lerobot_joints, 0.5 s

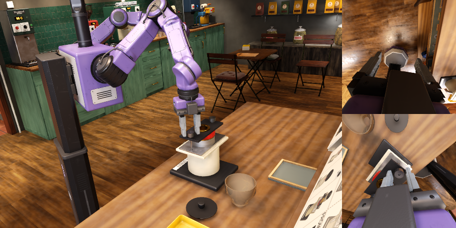R joints 133 2 -78 124 76 -69 16, 200 -567 209, 0 1 -100, -95 32 0, 38. L joints 130 -7 29 64 5 -82 55, 585 35 254, 0 0 -100, 0 -100 0, 94. Torso joints 774. Base. Camera -286 -1295 633, 46 80 -38, 85 -52 -8
{"right_j1.pos": 132.9, "right_j2.pos": 2.3, "right_j3.pos": -77.9, "right_j4.pos": 123.9, "right_j5.pos": 75.5, "right_j6.pos": -68.6, "right_j7.pos": 15.8, "right_grip.pos": 40, "left_j1.pos": 130.3, "left_j2.pos": -7.3, "left_j3.pos": 28.8, "left_j4.pos": 63.9, "left_j5.pos": 5.2, "left_j6.pos": -82.1, "left_j7.pos": 54.8, "left_grip.pos": 100, "t1.pos": 773.8, "forward.pos": 0.0, "left.pos": 0.0, "turn_left.pos": 0.0}

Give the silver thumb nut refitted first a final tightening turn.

{"right_j1.pos": 132.1, "right_j2.pos": 2.9, "right_j3.pos": -77.3, "right_j4.pos": 123.9, "right_j5.pos": 76.6, "right_j6.pos": -67.8, "right_j7.pos": 14.9, "right_grip.pos": 40, "left_j1.pos": 130.3, "left_j2.pos": -7.3, "left_j3.pos": 28.8, "left_j4.pos": 63.8, "left_j5.pos": 5.2, "left_j6.pos": -82.1, "left_j7.pos": 54.8, "left_grip.pos": 100, "t1.pos": 773.9, "forward.pos": -0.1, "left.pos": 0.0, "turn_left.pos": 0.0}
